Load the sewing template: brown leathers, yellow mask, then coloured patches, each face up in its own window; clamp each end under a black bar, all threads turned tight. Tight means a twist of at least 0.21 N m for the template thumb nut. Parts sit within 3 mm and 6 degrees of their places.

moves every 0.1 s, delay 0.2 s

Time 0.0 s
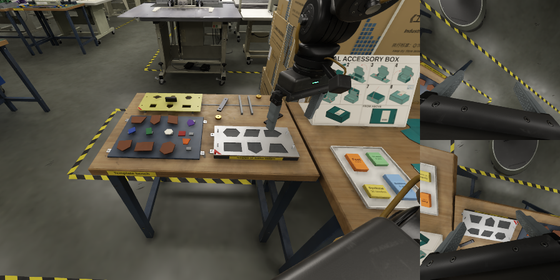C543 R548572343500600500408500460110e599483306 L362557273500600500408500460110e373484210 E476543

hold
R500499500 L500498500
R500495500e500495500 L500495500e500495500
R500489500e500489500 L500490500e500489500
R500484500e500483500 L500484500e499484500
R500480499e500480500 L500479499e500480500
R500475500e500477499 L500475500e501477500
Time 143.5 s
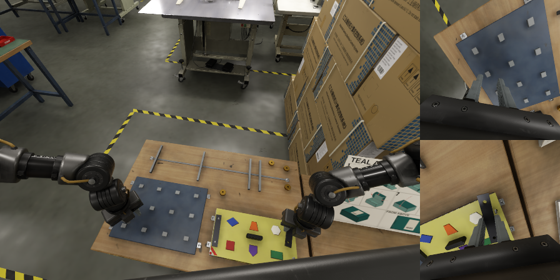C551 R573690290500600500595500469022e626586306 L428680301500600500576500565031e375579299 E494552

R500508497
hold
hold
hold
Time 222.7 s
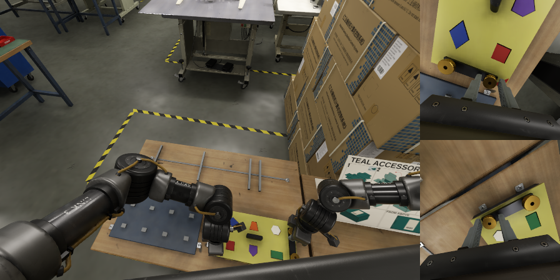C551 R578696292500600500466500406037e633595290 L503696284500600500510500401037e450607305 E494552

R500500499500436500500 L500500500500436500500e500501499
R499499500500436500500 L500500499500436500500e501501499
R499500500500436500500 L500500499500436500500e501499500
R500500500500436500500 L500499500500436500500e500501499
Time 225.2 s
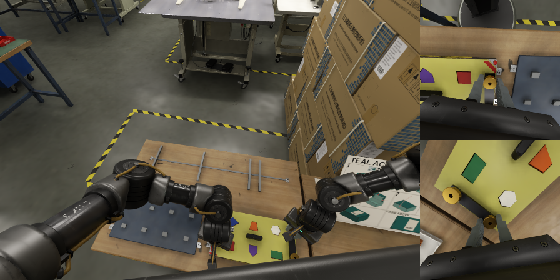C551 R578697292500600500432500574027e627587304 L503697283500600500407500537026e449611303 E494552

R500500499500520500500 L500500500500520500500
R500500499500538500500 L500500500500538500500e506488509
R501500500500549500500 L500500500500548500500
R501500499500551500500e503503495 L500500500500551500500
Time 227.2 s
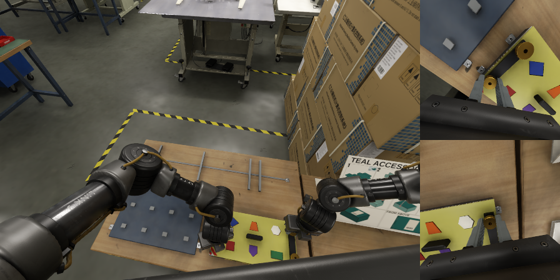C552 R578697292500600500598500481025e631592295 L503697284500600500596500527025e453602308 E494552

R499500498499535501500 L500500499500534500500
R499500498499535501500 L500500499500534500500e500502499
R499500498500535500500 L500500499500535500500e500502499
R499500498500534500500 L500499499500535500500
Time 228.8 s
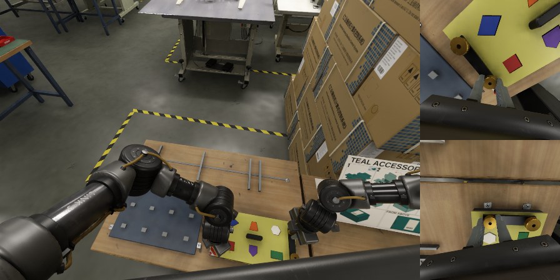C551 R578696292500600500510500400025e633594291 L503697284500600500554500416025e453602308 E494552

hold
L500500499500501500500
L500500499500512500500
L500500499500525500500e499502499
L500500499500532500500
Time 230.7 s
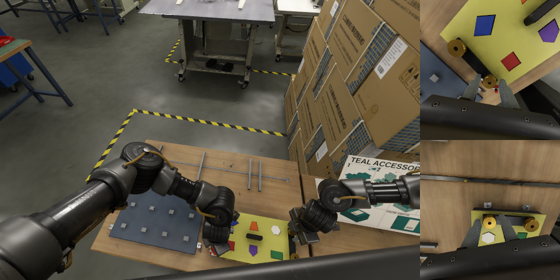C551 R578695292500600500513500401040e633593291 L503696284500600500546500411040e454600309 E494552

R498492491500448500500 L501492506500451500500e494505499
R497494489500443500500 L501494509500445500500e497498502
R497495487500440499500 L502495512500442500500e500493504
R497495486500440500500 L502495513500441500500e500493504
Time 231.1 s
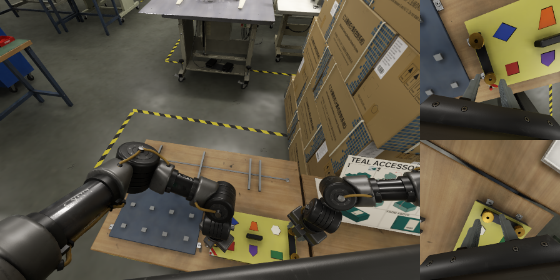C551 R578690290500600500558500419040e634591292 L504691285500600500581500441040e452601309 E494552

R497496485500440500500 L502496512500442500500e500494503
R497497486500440500500 L502497513500442500500e500495503
R496498486500440500500 L502497513500443500500e500495503
R496498486500440500500 L502498513500442500500e500497502
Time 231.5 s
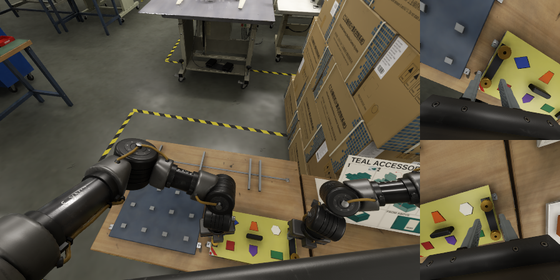C551 R577689285500600501599500489040e634591292 L504689290500600500598500519040e452599310 E494552

R497499485500440500500 L502498513500441500500e500496502
R497500485500439499500 L502499513500441500500e500498501
R497500485500440499500 L502499513500442500500e501498501
R497500486500440500500 L502500512500443500500e500499501
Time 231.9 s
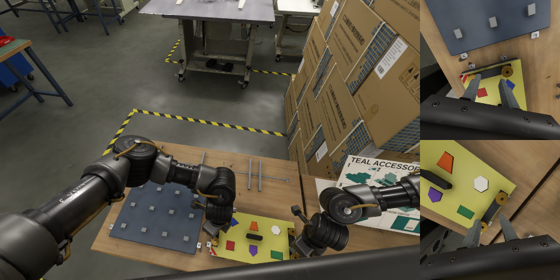C551 R576688279500600501575500566040e633592292 L505688295500600500555500584040e451597311 E494552

R497501486499440500500 L502500513500442500500e499501500
R498502487499442500500 L502500512500442500500e500500500
R498507491500447500500 L502501512500442500500e499504498
R499512496500458500500 L502502510500444500500e497509495
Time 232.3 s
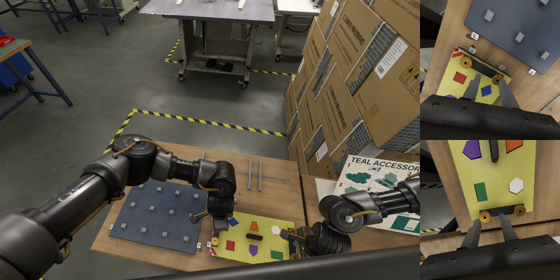C551 R575688273500600500502500600040e632594292 L506688300500600500478500598040e451596312 E494552

R500516499500475500500 L500508507500451500500e496515492
R500516500 L500513504501462500500e498515491
R500512500 L500517501500477500500
L500516500
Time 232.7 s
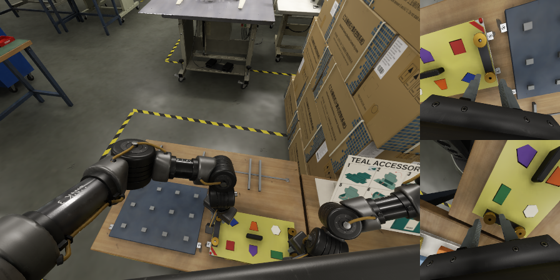C551 R574692271500600500446500584040e632597290 L507689304500600500416500555040e450600310 E494552

L500511499
hold
hold
hold
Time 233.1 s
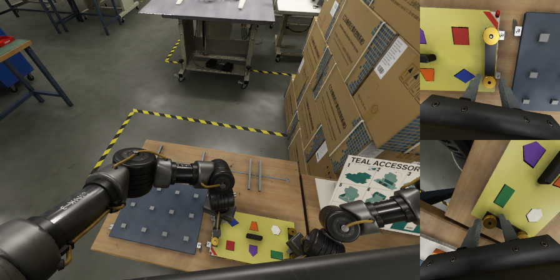C551 R574696271500600500445500583040e632598289 L507695305500600500407500536040e450604307 E494552

L501500500
R499500499500500500474 L501500500501500500474
hold
hold
hold
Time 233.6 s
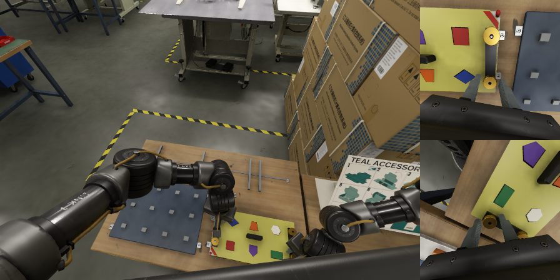C551 R574695271500600500445500583038e632598289 L507695305500600500407500537040e451604307 E494552

R500500500500504500500 L500499500500504500500
R500500500500524500500 L501499500500523500500
R500500500500546500500 L501500500500545500500
R500500500500559500500e502501496 L501500500500557500500e508482510
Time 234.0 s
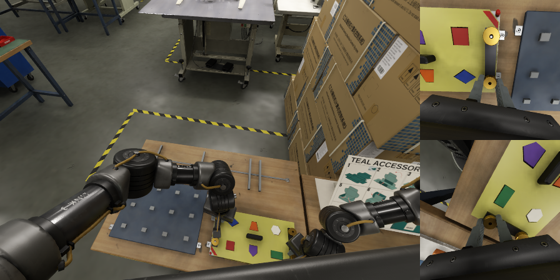C551 R574696271500600500446500584027e632598289 L507695305500600501408500538026e451604307 E494552

R500500500500561500500 L501500500500560500500
R500500500500563500500 L501500500500561500500
R500500499500563500500 L501500500500561500500e506490504
R500500499500562500500 L501500499500560500500e503497501
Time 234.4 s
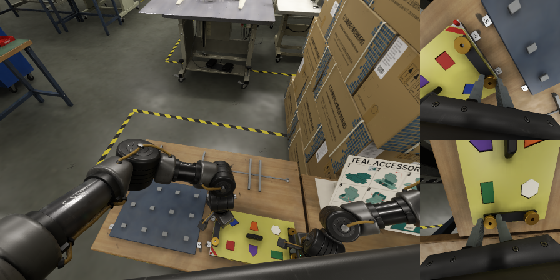C551 R574696271500600500515500599027e633599287 L507695305500600500454500589025e454598310 E494552

R500500499500562500500 L501500499500560500500e501500500
R500500499500562500500 L501500499500561500500e501502499
R500500498500562500500 L501500499500561500500e502499500
R499500498500563500500 L501500499500561500500e501499500
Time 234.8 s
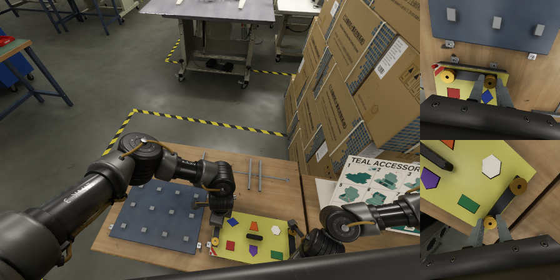C551 R574696271500600500585500552027e634600285 L507695305500600500536500593025e455595311 E494552

R499500498500563500500 L501500498500560500500e500504498
R499500498500563500500 L501500498500561500500e500503498
R498500498500562500500 L500500498500561500500e501501499
R498500498500562501500 L500500498500561500500e501499500
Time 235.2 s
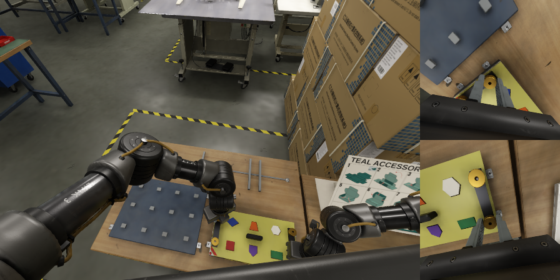C551 R574696271500600500595500468027e634600282 L507695305500600500594500535025e454595311 E494552

R498500498500562501500 L500500498500560500500e500501500
R498500499500562501500 L500500498500560500500e501501500
R498500499500563501500 L500500498500561500500e500501500
R498500499500563501500 L500500498500561500500e501500500
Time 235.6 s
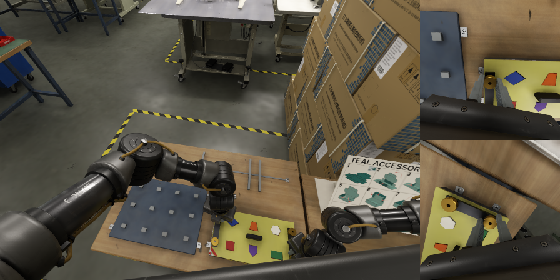C551 R574696271500600500538500407027e635601280 L507696305500600500589500454025e455595311 E494552

R498500499500563500500 L499500499500561500500e500501499
R498500500500562500500 L499500499500561500500e499502499
R498500500500562501500 L499500499500561500500e500501499
R498500500500563501500 L499500499500561500500e501500500
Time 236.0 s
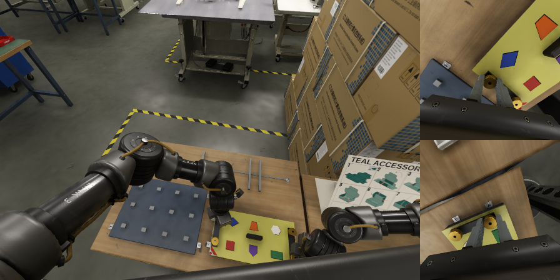C551 R574696271500600500454500411027e635602278 L507695305500600500524500403025e455595311 E494552

R498500500500563500500 L499500499500561500500e500499500
R498500500500563500500 L499500499500561500500
R499500501500558500510e500501498 L499500500500557500512
R499500501500538500500 L500500500500537500500
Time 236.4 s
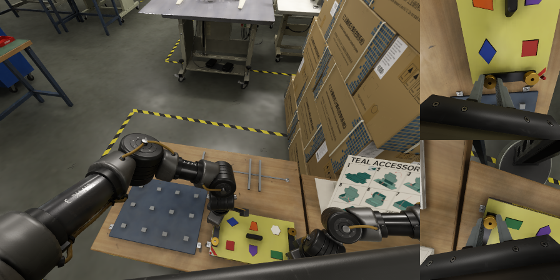C551 R574696271500600500402500478027e635603276 L507696305500600500443500418025e455596311 E494552

R499500501500516500500 L500500500500515500500
hold
R500500499500496500500 L499500501501496500500
R500500499500475500500 L500499500501475500500
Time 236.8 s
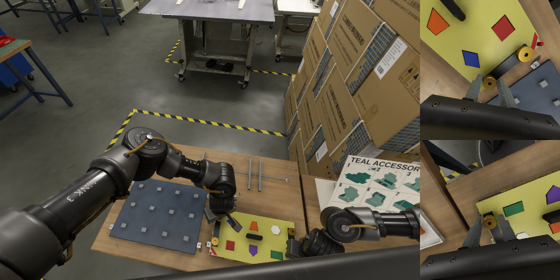C551 R574696271500600500406500533037e635604276 L507696305500600500409500459037e457592313 E494552

R500500499500452500500 L500499499500452500500
R500499500500440500500 L500500500500439500500e487522492
R500499500500436500500 L499501501500436500500
R500500501500436500500e500496507 L499501500500437500500
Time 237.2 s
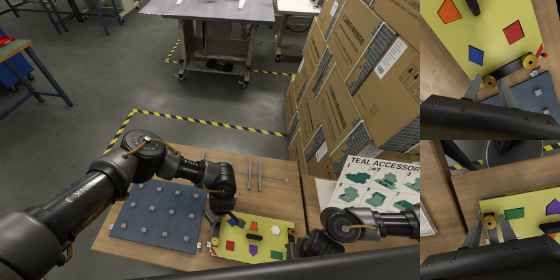C551 R574696271500600500400500502037e635604276 L508696305500600500426500433037e456594312 E494552

R500500500500435500500 L499500500500436500500
R500500500500437500500 L500500499500437500500
R500500499500436500500 L500500500500436500500e495514492
R499500500500437500500 L500500500501437500500e497509495
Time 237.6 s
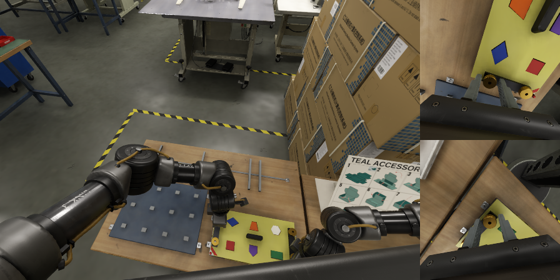C551 R574696271500600500435500424037e635602278 L507696305500600500506500400037e452603308 E494552

R499500500500436500500 L500500500501436500500e499503498
R500500500500436500500 L500500499500436500500e500500500
R501500499500436500500 L500500500500436500500e500498501
R500500500500436500500 L500500500500437500500e500500500
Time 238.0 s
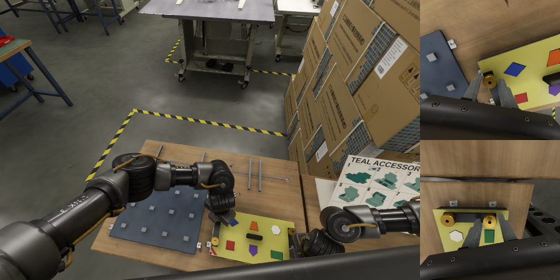C551 R574696271500600500518500402037e635602280 L507695305500600500581500442037e450607305 E494552

R500500500500437500500 L500500500500437500500e500500500
R500500500500437500500 L500500499500437500500e500500500
R500500500500436500500 L500500500500436500500e500501499
R499499500500436500500 L500500500500436500500e500500499
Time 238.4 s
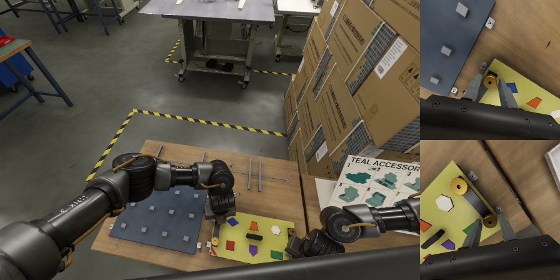C551 R574696271500600500587500452037e634601282 L507696305500600500597500525037e450607305 E494552

R500500500500437500500 L500500500500436500500e500499500
R500500500500436500500 L500500500500436500500e500498501
R500500500500436500500 L500500500500437500500e500501500
R499499500500436500500 L500499500500436500500e499502499
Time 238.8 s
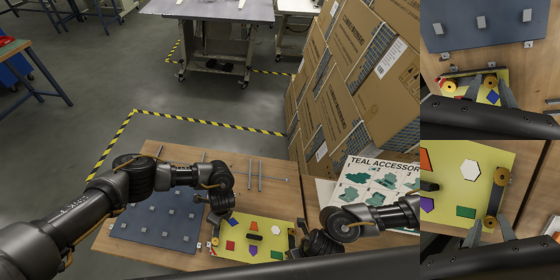C551 R574696271500600500593500537037e633600284 L507696305500600500541500591037e450607305 E494552

R499500500500436500500 L500500499500436500500e499501500
R500500500500436500500 L499500500500436500500e500498502
R500500500500437500500 L500500500500437500500e499501499
R500499500500437500500 L500499500500437500500
